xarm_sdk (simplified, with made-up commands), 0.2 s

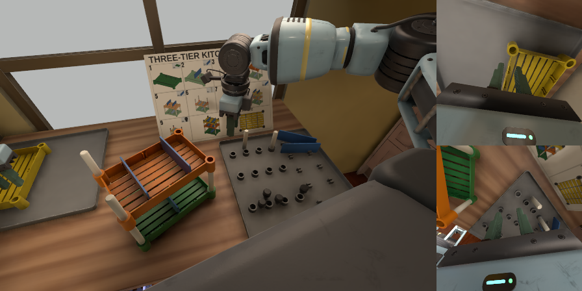R 497 -255 165, -1 0 -100, 73 -68 0, 32. L 630 362 76, 1 0 -100, 15 99 0, 24. Base. Camera 107 -33 545, 64 -29 -71, -41 -91 0
right.set_servo_cartesian([497.1, -254.5, 165.5, -179.7, 0.2, 47.2])
right.set_gripper_position(246)
left.set_servo_cartesian([629.9, 362.1, 76.0, 180.0, 0.5, 171.2])
left.set_gripper_position(187)
base.move(0.0, 0.0, 0.0)

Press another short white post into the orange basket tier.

right.set_servo_cartesian([516.3, -292.0, 148.2, -180.0, 0.1, 47.1])
left.set_servo_cartesian([630.2, 362.1, 75.6, 180.0, 0.5, 171.2])
base.move(0.1, 0.0, 0.0)
